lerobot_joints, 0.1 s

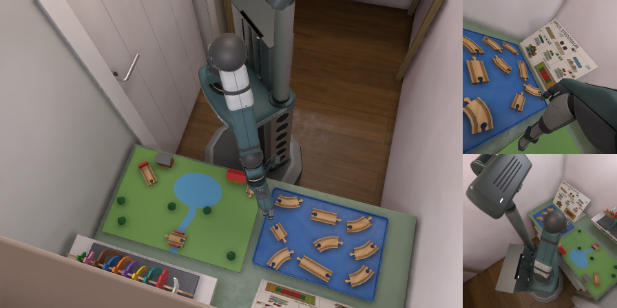R joints -73 27 132 -14 1, 177 446 927, -1 -2 -100, 30 95 -2, 59, tips 15 -4 125, 15 95 125, 6 44 75. Torso joints 682. Base. Camera 366 778 2308, -12 -38 -92, -86 51 -9
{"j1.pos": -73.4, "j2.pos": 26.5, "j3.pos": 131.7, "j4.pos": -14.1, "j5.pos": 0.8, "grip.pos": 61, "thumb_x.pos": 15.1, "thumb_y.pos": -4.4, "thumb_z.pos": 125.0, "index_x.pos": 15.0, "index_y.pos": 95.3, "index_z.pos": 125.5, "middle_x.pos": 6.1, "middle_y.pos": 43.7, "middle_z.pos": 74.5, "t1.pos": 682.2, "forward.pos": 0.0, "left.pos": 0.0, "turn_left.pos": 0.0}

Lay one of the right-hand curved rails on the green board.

{"j1.pos": -78.0, "j2.pos": 30.9, "j3.pos": 125.4, "j4.pos": -12.7, "j5.pos": 2.7, "grip.pos": 49, "thumb_x.pos": 15.1, "thumb_y.pos": 3.6, "thumb_z.pos": 123.9, "index_x.pos": 15.0, "index_y.pos": 83.3, "index_z.pos": 125.5, "middle_x.pos": 6.1, "middle_y.pos": 43.7, "middle_z.pos": 74.4, "t1.pos": 682.2, "forward.pos": 0.2, "left.pos": 0.0, "turn_left.pos": 0.0}
